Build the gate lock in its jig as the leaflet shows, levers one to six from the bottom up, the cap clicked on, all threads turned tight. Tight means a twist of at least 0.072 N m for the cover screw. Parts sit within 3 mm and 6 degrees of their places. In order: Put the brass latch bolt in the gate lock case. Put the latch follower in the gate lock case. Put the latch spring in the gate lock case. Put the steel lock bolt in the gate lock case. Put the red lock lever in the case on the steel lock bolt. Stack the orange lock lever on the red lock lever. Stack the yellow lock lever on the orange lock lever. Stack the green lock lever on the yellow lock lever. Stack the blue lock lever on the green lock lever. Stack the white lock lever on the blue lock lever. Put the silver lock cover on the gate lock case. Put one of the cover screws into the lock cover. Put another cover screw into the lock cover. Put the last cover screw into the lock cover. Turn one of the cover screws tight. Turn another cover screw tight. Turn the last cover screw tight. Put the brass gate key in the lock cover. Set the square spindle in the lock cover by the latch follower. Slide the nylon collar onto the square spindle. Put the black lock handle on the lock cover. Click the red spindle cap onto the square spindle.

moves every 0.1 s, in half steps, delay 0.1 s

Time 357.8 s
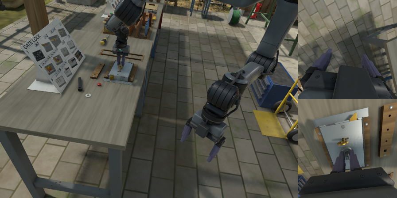C540 R476675539500600500401500514018e489570473 L555639354488598487428500569094e622595428

hold
hold
hold
hold
hold
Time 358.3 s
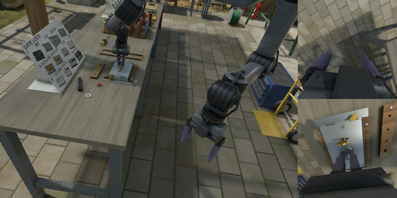C540 R476675539500600500401500514018e489570473 L555639354488598487428500569094e622595428

hold
hold
R500482500
R499462498500502500533
R491444487500504500500
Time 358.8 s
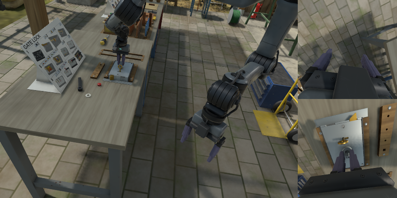C540 R476673539500600500401500514018e489570472 L555639354488598487428500569094e622595428

R482438470500506500500
R468456445499512498500
R455482425499518498500
R447496416500520500500
R448500413500520500500
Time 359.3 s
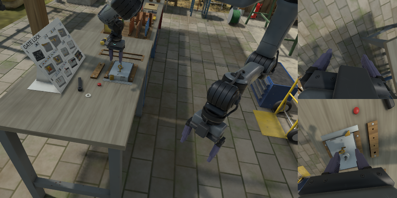C540 R468662526500600499403500525051e487560463 L555639354488598487428500569094e622595428

R449500414500520500500e500454463
R447498416500518500500e498456467
R446498414500518500500e500462473
R448500413500520500500e499462477
R449500414500520500500
